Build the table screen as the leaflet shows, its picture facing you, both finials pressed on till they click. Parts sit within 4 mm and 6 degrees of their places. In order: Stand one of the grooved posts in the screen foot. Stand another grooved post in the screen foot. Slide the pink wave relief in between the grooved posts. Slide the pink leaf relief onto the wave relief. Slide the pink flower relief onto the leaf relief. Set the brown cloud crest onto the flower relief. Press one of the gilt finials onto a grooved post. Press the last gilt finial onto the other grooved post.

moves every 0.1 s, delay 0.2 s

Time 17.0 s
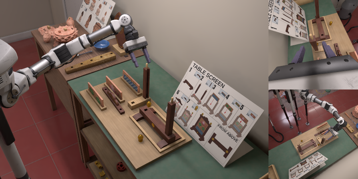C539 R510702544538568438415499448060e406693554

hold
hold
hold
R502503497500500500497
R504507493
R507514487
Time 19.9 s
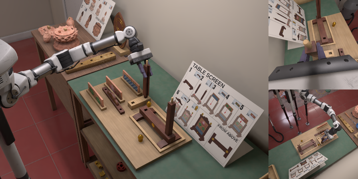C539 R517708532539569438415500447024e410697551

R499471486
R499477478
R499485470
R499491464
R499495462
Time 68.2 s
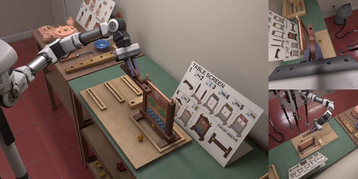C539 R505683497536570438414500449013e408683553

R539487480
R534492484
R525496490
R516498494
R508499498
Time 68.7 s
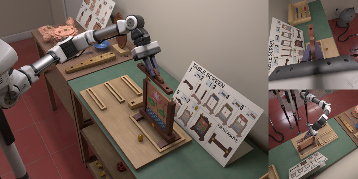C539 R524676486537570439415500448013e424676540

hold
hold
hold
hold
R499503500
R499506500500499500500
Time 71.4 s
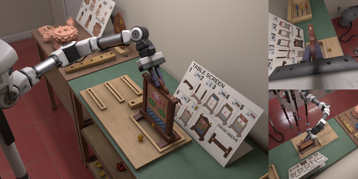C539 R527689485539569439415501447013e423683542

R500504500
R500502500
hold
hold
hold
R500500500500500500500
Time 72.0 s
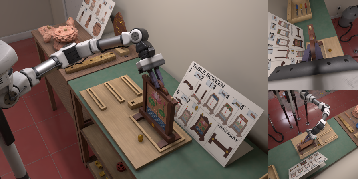C539 R527690485539569439415500447013e423685542

hold
hold
hold
R500500500500500500522
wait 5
R499499501
R498497504
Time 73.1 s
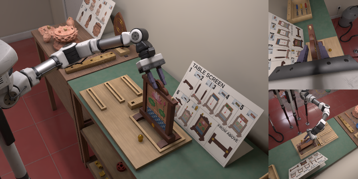C539 R527690485539569439415500447035e423685542

R495493509
R491486515
R486483523
R482484531501500501500
R480489538
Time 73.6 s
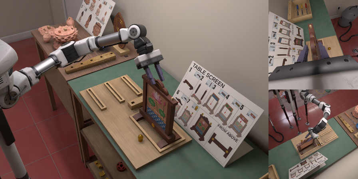C539 R523685491539569439415501447035e420683545

R479496542501500501500
R480504543501500501503
R482513540502500502500
R486522537
R490532533502500501500
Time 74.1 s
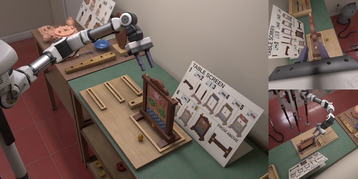C539 R513684512538571441416500446035e410683552

R494539530502500501500
R497544524502501502500
R500548520
R503552516502500501500
R505555513502500501503
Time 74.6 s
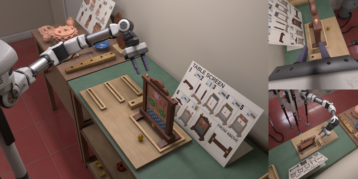C539 R510705526536574442415500447038e404693555

R506556511502500501500
R506554510
R506547509501499501500
R504537507502499501500
R503525504
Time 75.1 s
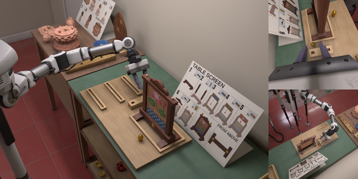C539 R513732532535576444415500447041e404705553

R502514503
R501506501
hold
hold
hold
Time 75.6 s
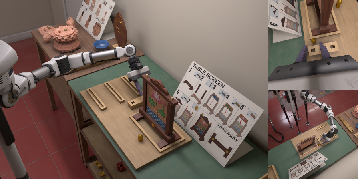C539 R514739533534577446416500446041e405708553

hold
R501503498500501500497
R503506495500501500494
R505512491
R507516488500500500493
R508518487
R508518487
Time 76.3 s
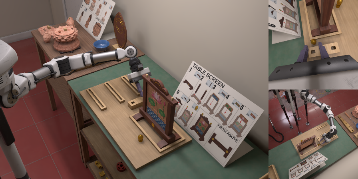C539 R516744530534577445415500447034e406710551

R507516489
R505512492
R503508495
R502505497
R501502498
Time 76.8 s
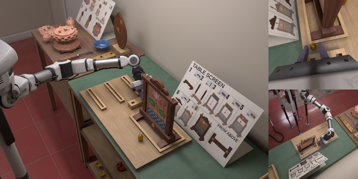C539 R519751525534577445415500447034e409713549

hold
R500500500500500500466
hold
hold
hold
hold
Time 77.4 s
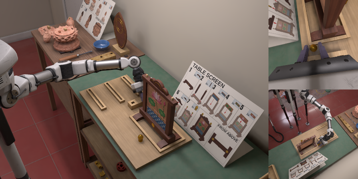C539 R519752524534577445415500447034e409713549

hold
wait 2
R500495500
R500489500
R501478500500499500500
R502468500500498500500
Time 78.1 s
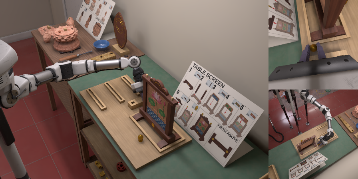C539 R519750524534577445415500447024e409712549

R504458500500496500500
R506452500500493500500
R508447501500491500500
R509444501500490500500
R508444500500490500500
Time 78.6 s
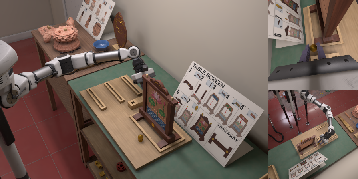C539 R521731524538577448419500441024e410701551

R506445498500490500500
R504447495500489500500
R502448492500489500500e500474499
R498451488500489499500
R494455483500490500500
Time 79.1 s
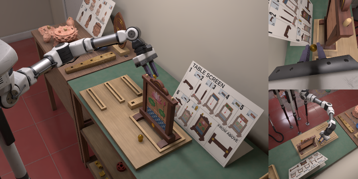C539 R524702523547577456432500427024e411686551

R489461479500490500500
R486468474500490500500
R484478473500491500500
R484486475500492500500
R487496481499495500500
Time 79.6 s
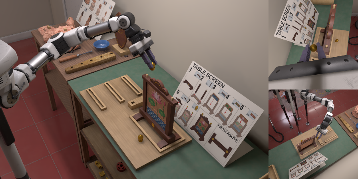C539 R519682513554577466447500415024e407674552

R492502489499497500500
R497506495
R499505499500500500500
R500503500
hold
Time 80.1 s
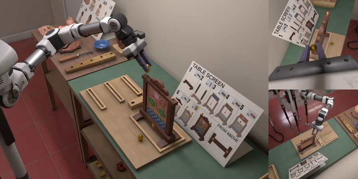C539 R515681506557576469453499412024e404673553

hold
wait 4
R500501500
R500503500
R500505500
R500506500
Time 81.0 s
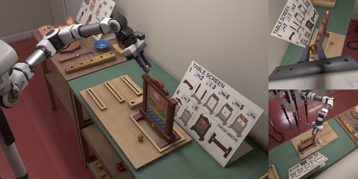C539 R515682506557576469452500412024e404673554

R500506500
R500506500
R500506500
R500506500
R500506500
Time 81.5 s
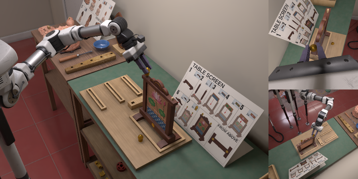C539 R515685506557576469452500412024e403675554

R500506500
R500506500
R500506500
R500506500
R500509500
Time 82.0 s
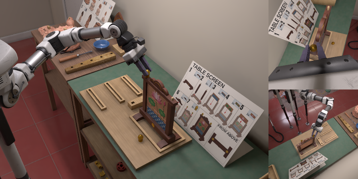C539 R515687506557576469452500412024e403676555

R501511500
R501513500
R501500500500500501500
hold
hold
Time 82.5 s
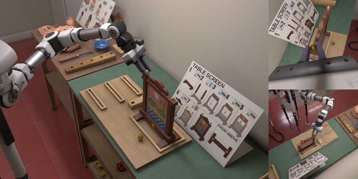C539 R514688506558575469453500412024e402677555

hold
hold
hold
R500501500501500501514
hold
hold
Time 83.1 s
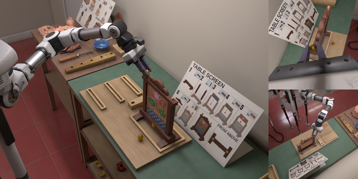C539 R515688506557576469453500412024e403676555

hold
hold
hold
R499498500
R497495502
R493491503
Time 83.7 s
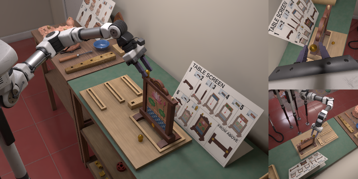C539 R515688506557576470453500412038e403676555

R487487504
R483488502500498500500
R482499496499495499500
R483515486499493499503
R484531477499491498500
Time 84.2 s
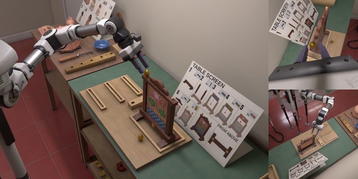C539 R508683507558576471455500410038e397674557

R486540472499490498505
R488544469499489498500
R491546469499489498500e504510500
R492547469500489497500e509513499
R493547470500489497504
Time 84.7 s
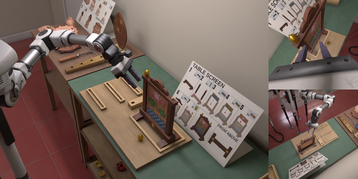C539 R502703493565573481472500404043e393677559

R494546470499489497500
R495546470499489498500
R495546471500489498500
R495544472500489498500
R495538475499491498500
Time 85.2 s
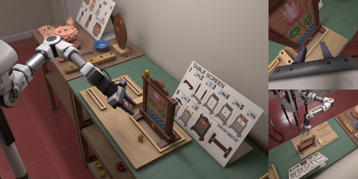C539 R498727477571570494491500400047e404687555

R496529481499493498503
R497520488500495499500
R498512493
R499505496500499500500
R500501500
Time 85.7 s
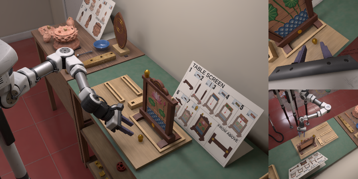C539 R497740469573568502503499400047e414697549

hold
hold
hold
R503503500
R507506500500500500493
R512511500
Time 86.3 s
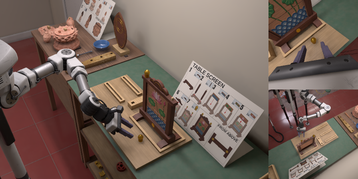C539 R497742468573568502503499400050e414698549

R516515501500500500492
R518517501
R517516500e507506494
R514513500e506503495
R511510500
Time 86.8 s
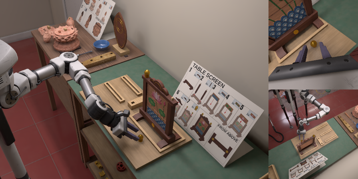C539 R505749468573568502503500400042e417701546

R508507500
R505505501
hold
hold
hold
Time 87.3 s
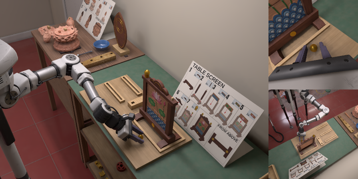C539 R508752469573568502503500400042e419703545

R500500499500500500460
R500500499500500500460
R500500500500500500460
hold
R500500500500500500463
hold
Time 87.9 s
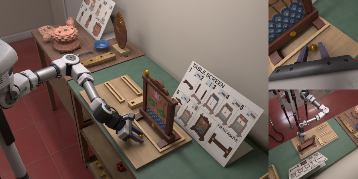C539 R508752469573568502503500400025e419703545

hold
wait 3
R500495500
R500489500
R501479499500501500500
R503470498500502500500
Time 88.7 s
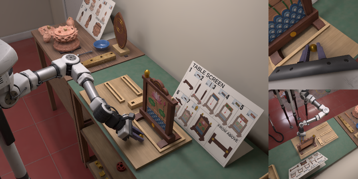C539 R508750468573568502503499400024e419702545

R506459496500505500500
R508453493500507500500e502469501
R510448492500509500500
R511447490500510500500
R513446490500510500500
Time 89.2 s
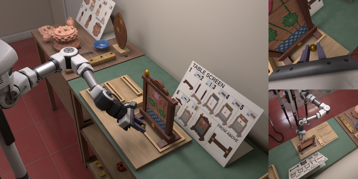C539 R511729466573568495494500400024e420689545

R514447491500511500500
R517448493500511500500
R519450496500511499500
R522451497500510499500
R524454500500510500500
